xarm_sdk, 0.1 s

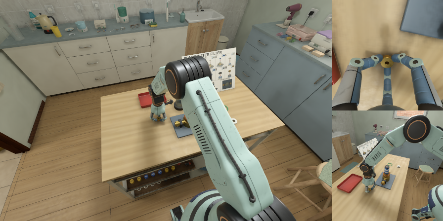R 567 75 816, 0 0 -100, -94 33 0, 23, tips 0 -21 146, 17 9 146, -17 9 146. Base. Camera 43 188 1553, 60 -19 -77, -30 -96 0
arm.set_servo_cartesian([566.8, 74.9, 816.0, -180.0, -0.1, -109.3])
arm.set_gripper_position(139)
arm.move_thumb(0.0, -20.5, 146.1)
arm.move_index(16.6, 8.8, 145.7)
arm.move_middle(-17.1, 9.4, 146.0)
base.move(0.0, 0.0, 0.0)

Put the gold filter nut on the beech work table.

arm.set_servo_cartesian([566.9, 74.6, 816.7, -179.9, -0.1, -109.3])
arm.set_gripper_position(50)
arm.move_thumb(0.0, -17.6, 143.2)
arm.move_index(12.8, 5.8, 142.3)
arm.move_middle(-13.0, 6.1, 142.5)
base.move(0.1, 0.0, 0.0)
